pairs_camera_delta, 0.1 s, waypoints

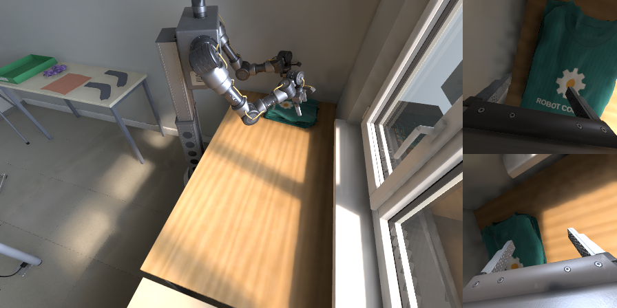R 420 -283 1243, 42 58 70, -41 81 -42, 108. L 412 -495 1503, 30 68 67, -28 73 -62, 110. Base. Camera 963, -3 -66 -75

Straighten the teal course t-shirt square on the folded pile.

R: position x=+0 y=-1 z=+10 rotation rx=+0.7 ry=-0.5 rz=-0.2 | L: position x=-1 y=+0 z=+0 rotation rx=+0.0 ry=+0.2 rz=-0.2 | base forward=+1 left=+0 turn_left=+0.0
